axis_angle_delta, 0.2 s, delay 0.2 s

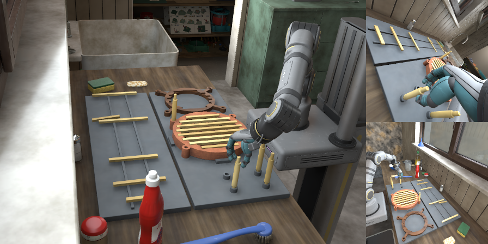R 376 297 125, -1 0 -100, 38 -93 0, 30, tips 13 18 105, 20 61 106, 5 60 105. Base. Camera 793 1138 779, -25 -82 -51, -97 25 6

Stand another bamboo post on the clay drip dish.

position: -0.1 -0.1 -1.3; rotation: 0.61 -0.64 -0.48 0.1; gripper: 3.0; thumb: 0.0 0.0 0.0; index: 0.0 0.0 0.0; middle: 0.0 0.0 0.0
base: 0.0 0.0 0.0
